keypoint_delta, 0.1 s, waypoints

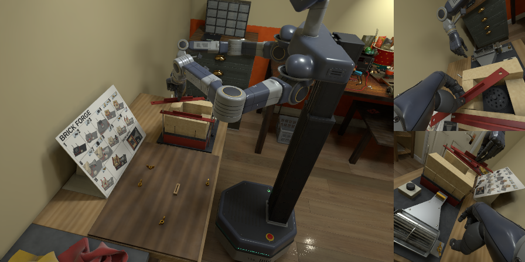R -36 701 1355, 6 100 -1, -20 0 -98, 29, tips 15 17 124, 15 77 126, 6 44 74, -10 41 66, -21 39 60. L -38 598 1066, 0 100 0, 29 0 -96, 0, tips 15 -41 124, 23 -55 125, 7 -55 125, -10 -43 56, -22 -42 51. Base. Camera 832, 5 59 80, 100 -8 0

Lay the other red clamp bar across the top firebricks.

R501501499497500497499500505t500501500i500500500m500500499r500500500l501499499 L520500530497500499503500501t502482493i498508497m499508496r500500500l500500500 B500500500
